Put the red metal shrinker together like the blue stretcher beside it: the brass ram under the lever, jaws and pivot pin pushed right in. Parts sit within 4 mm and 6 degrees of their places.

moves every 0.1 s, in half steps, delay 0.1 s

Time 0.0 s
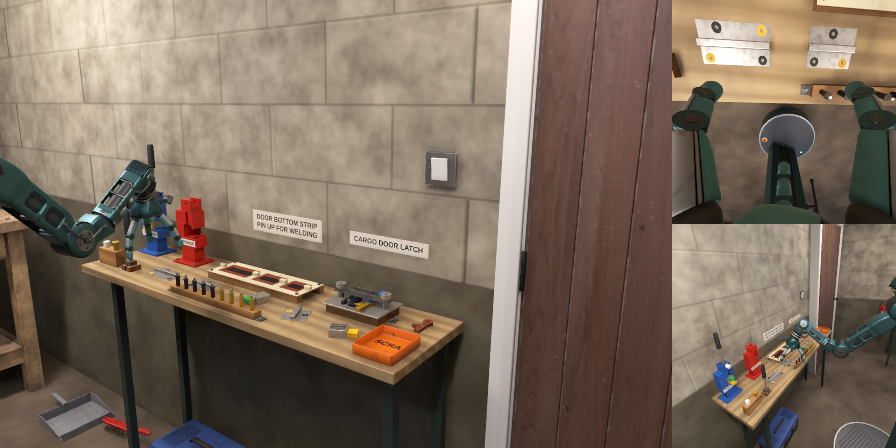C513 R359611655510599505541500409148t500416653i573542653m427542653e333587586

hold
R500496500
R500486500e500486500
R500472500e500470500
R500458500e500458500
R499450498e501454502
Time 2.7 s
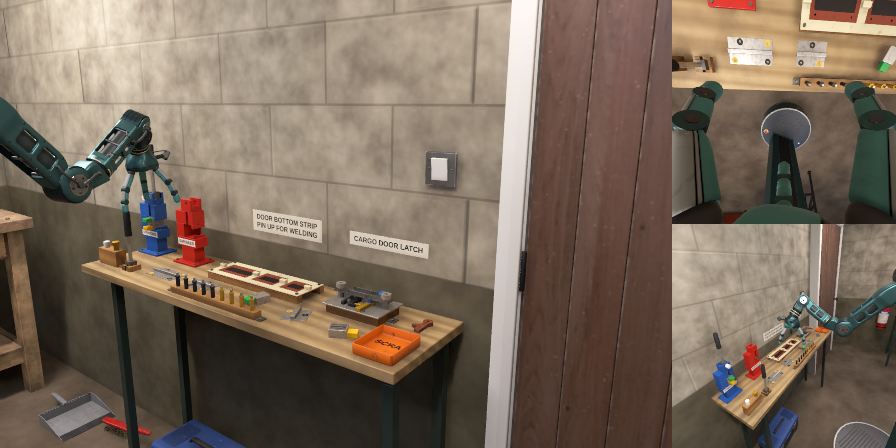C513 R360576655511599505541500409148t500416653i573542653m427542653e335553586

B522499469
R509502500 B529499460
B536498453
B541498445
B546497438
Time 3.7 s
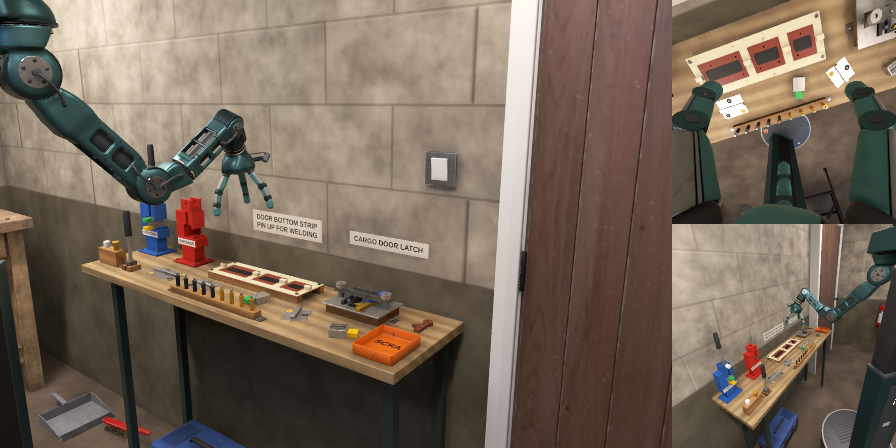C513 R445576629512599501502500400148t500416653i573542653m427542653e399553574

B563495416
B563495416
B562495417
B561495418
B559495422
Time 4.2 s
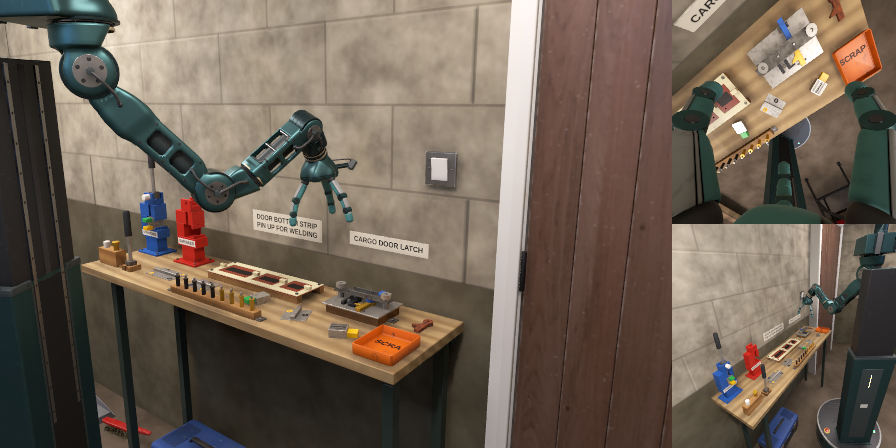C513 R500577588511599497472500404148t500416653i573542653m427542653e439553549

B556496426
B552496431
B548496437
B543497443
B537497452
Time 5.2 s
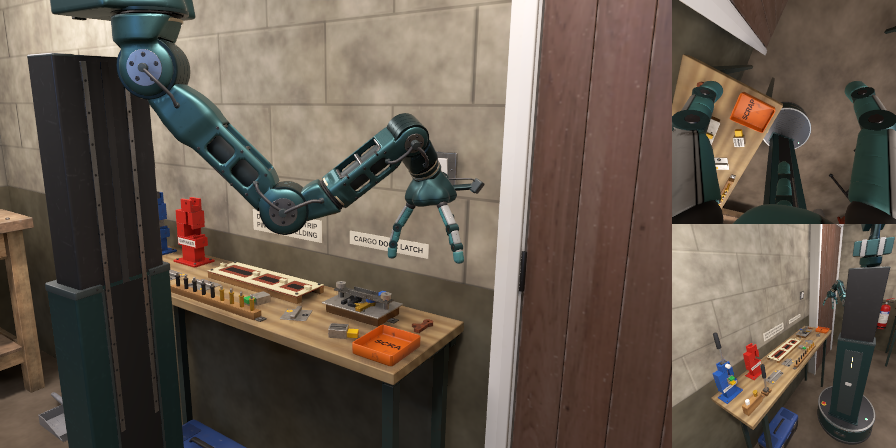C513 R548577514509599493437500422148t500416653i573542653m427542653e474553506

hold
hold
hold
hold
hold
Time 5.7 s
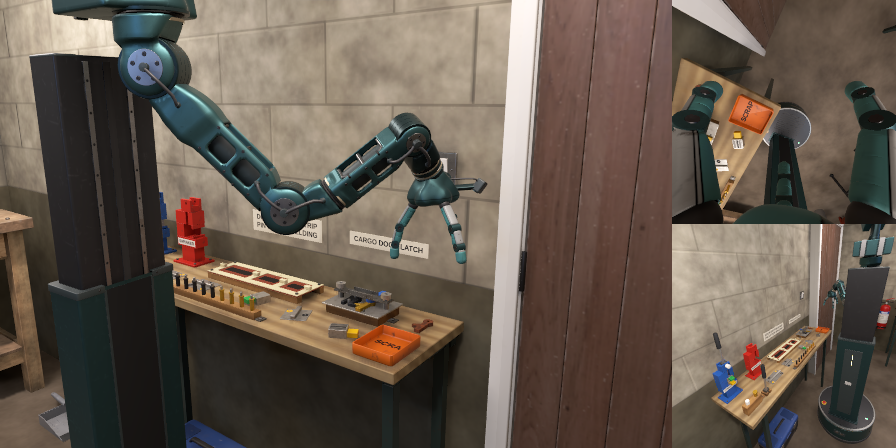C513 R547576514509599493437500422148t500416653i573542653m427542653e474553506

hold
hold
hold
R497502503500498500500t500502500i498499500m502499500 B500500500
R496506506500496500500t500508500i493496500m507496500
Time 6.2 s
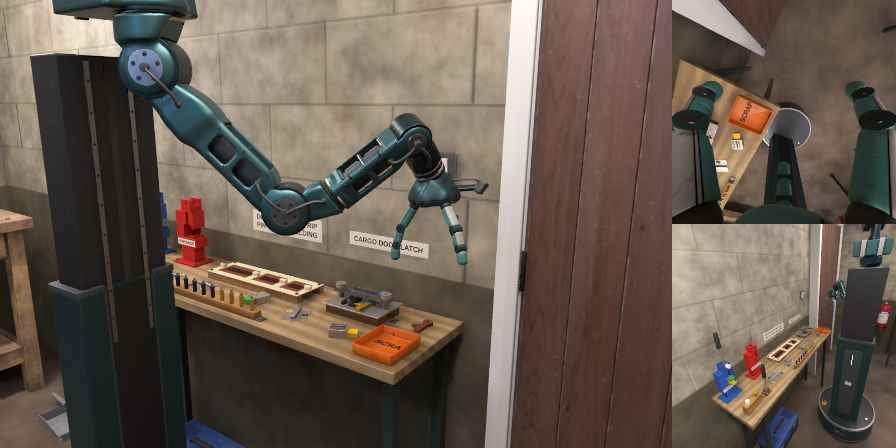C513 R548576514509599493437500422148t500416653i573542653m427542653e474553506

R491514510501494502500t500512500i490494500m510494500
R489518516501490502500t500511500i490495500m510495500
R483526525501486502500t500508500i491495500m509495500
R476532535502482504500t500505500i491495500m509495500
R472540541502478504500t500505500i491495500m509495500
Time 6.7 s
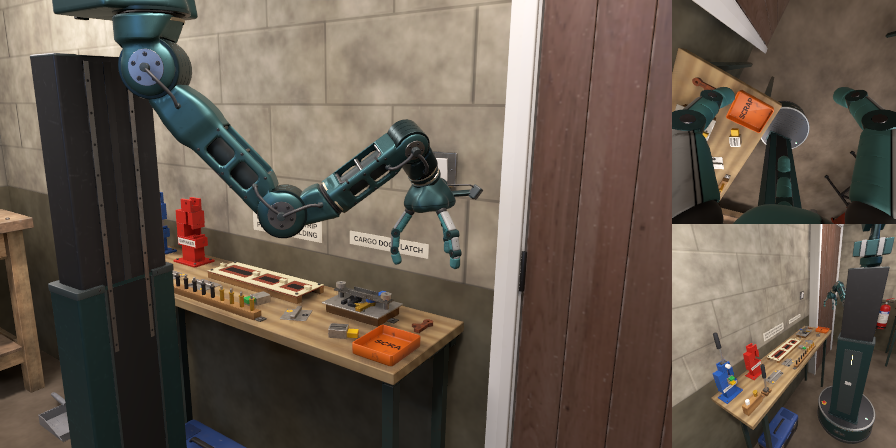C513 R545581518508599494444500417120t500431653i559534653m441534653e471556508

R469544542502476505500t500506500i491495500m509495500
R466546546502474505500t500507500i490495500m509495500
R464546547502474505500t500508500i490494500m510494500
R460546548502474505500t500508500i490494500m510494500
R459546551502474505500t500508500i490494500m510494500
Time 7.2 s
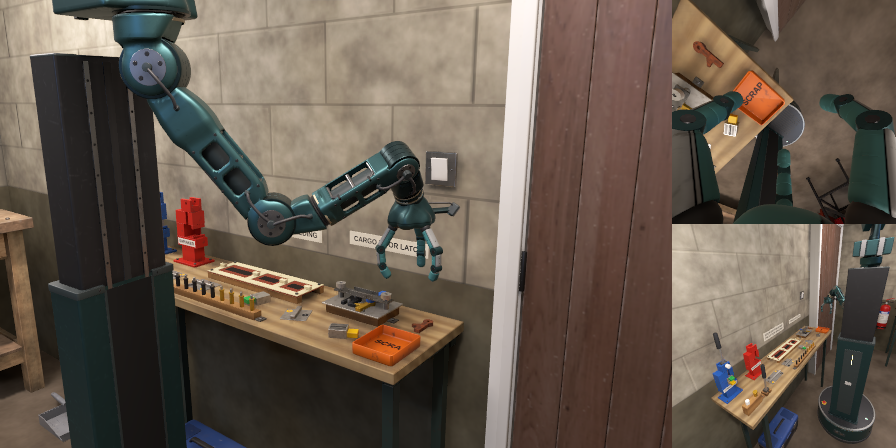C513 R536593530505600497464499407092t500441653i545526653m455526653e465560512

R459546551503474507500t500508500i490494500m510494500
R460546548503474507500t500508500i495497500m505497500
R460544548505472506500t500510500i495497500m505497500
R459546547504472505500t500512500m504498500
R458548547502474505500t500502499i496497499m505497499
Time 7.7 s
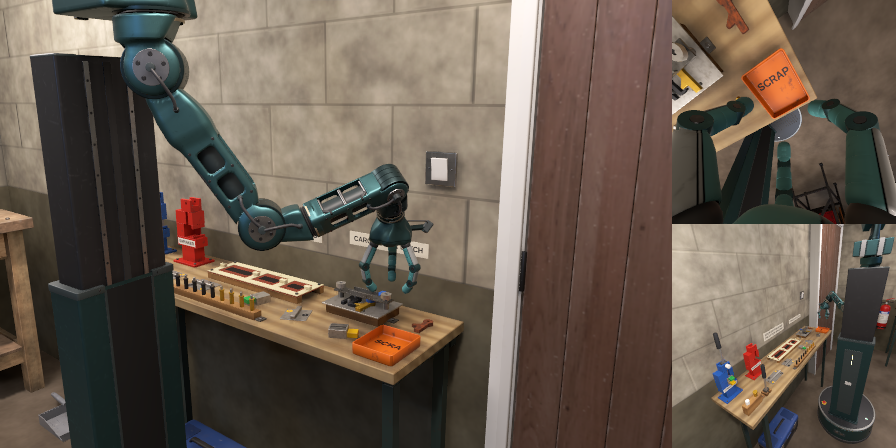C513 R525605543500600501488501401066t500455653i534520653m466520653e459563515

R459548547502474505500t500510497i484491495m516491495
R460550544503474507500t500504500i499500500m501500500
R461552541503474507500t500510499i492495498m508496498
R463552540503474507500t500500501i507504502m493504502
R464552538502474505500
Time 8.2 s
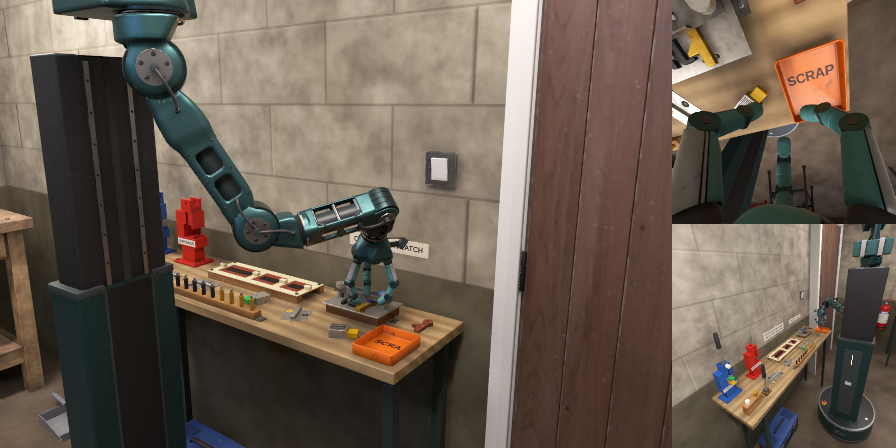C513 R514618555493600502511503401045t500466652i525515651m475515651e457564519

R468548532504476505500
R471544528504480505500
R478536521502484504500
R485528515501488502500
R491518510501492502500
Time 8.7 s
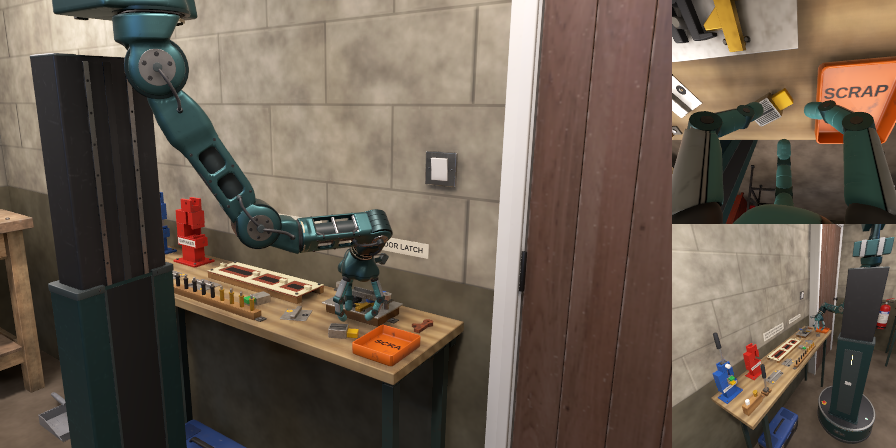C513 R507630562489599502530505405056t500463652i531518652m469518652e457563523

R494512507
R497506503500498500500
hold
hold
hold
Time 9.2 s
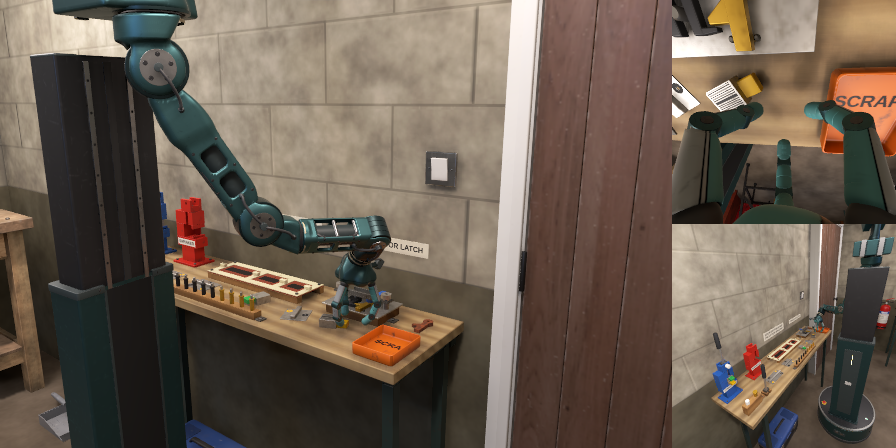C513 R506632564488599502533506406056t500463652i531518652m469518652e458563523

hold
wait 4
R493498510504500500500
R488496523506500499500
R479494542511502500500
R473490558514504498500
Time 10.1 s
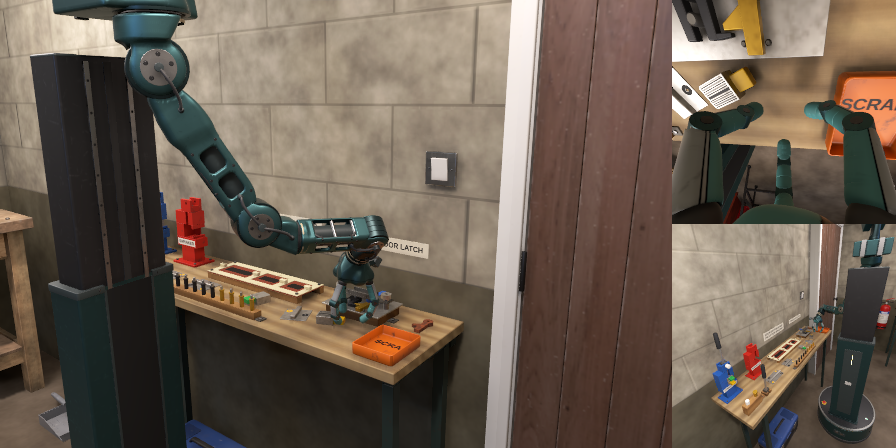C513 R504631568489599506532510406056t500463652i531518652m469518652e456564524

R470490566516506497500
R473490567514508496500
R479492551510508498500
R486494533
R494498516502502499500
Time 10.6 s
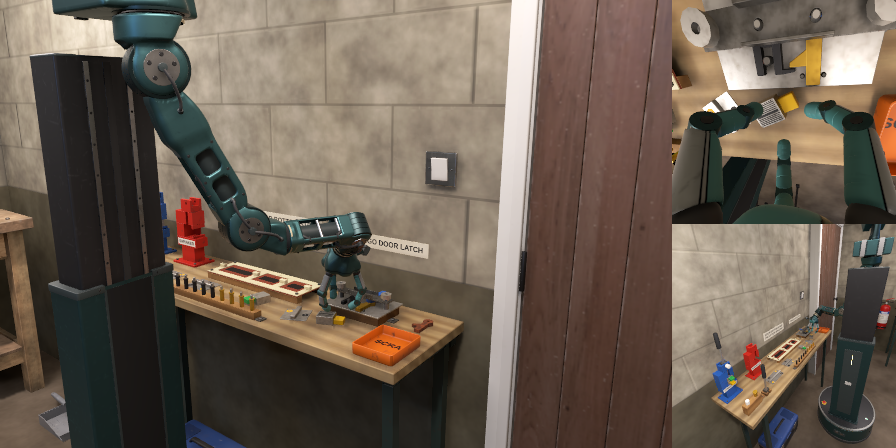C513 R498629583491598517527518405056t500463652i531518652m469518652e450566526

hold
hold
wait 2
R500506500499502498500
R498512501499502494500
R496522502499502492500
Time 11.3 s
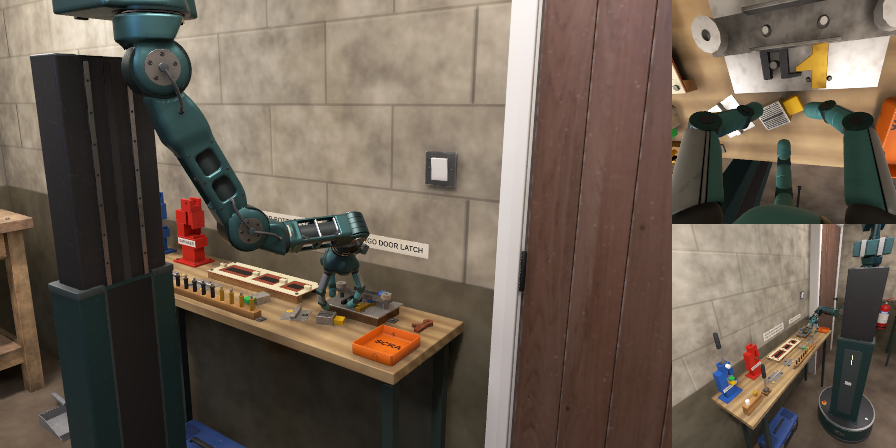C513 R498630584493598516526518405056t500463652i531518652m469518652e449567526

R497530503498504490500
R499534503
R500534500
R502524499
R500516500
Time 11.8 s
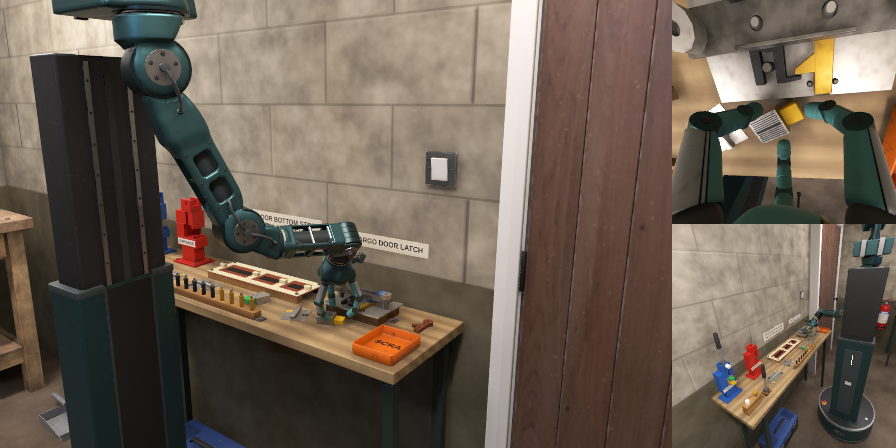C513 R497638584498599515525515404056t500463652i531518652m469518652e448567526

hold
R500502500
hold
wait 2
Rt500505500i496498500m504498500
Rt500510500
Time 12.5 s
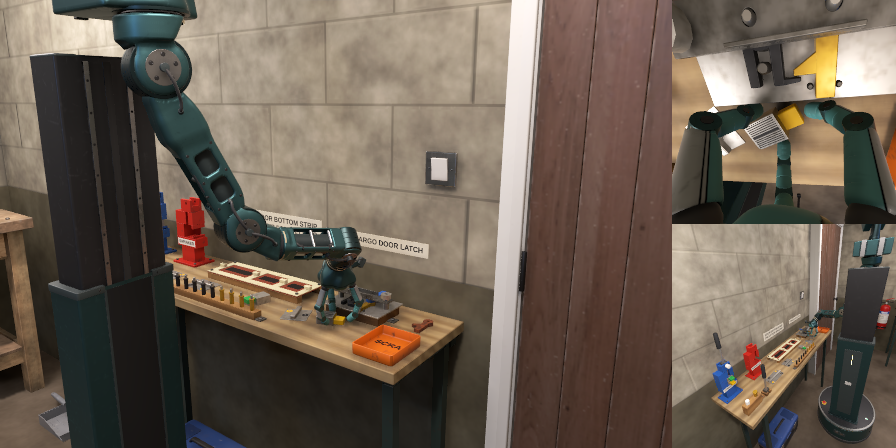C513 R497639584498599516525515405056t500464652i531518652m469518652e448567526

R500500500t500504500i496497500m504498500
Rt500501500i496498500m504498500
Rt500498500i496498500m501500500
Rt500505499i495497498m506497498
Rt500516494i483490492m518489492
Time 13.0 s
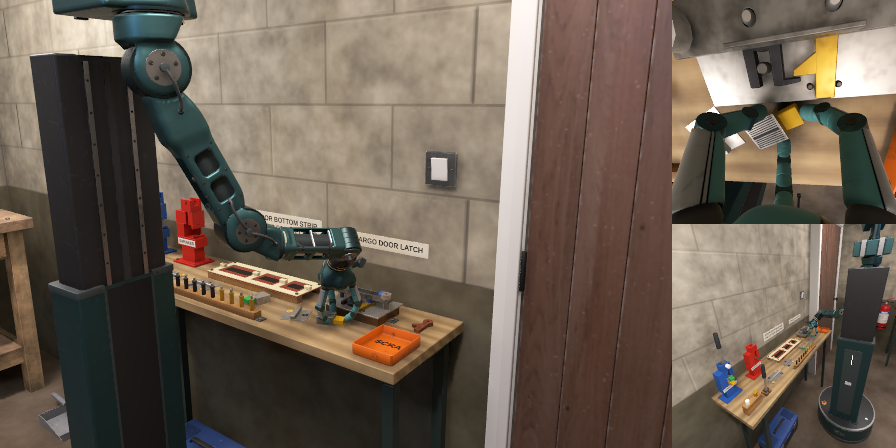C513 R497639584498599516525515405046t500468652i525515652m472516653e448567526

Rt500526489i473484484m529483484
Rt500527487i472484483m532481481
Ri477487487m532481481
Rt500525488i478487487m531481481
hold
